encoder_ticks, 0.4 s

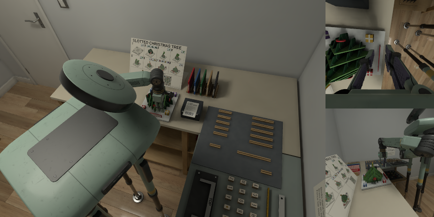R joints -93 102 65 142 63 95 13, 482 84 120, 0 0 -100, -91 -41 0, 28. Torso joints 606. Base. Camera -85 -498 1097, 45 45 -77, 63 -77 -9
994,3213,2783,3658,2760,3134,2196,28,606,0,0,2048

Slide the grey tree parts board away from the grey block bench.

1222,3290,2822,3607,2745,3072,1983,28,606,0,0,2048
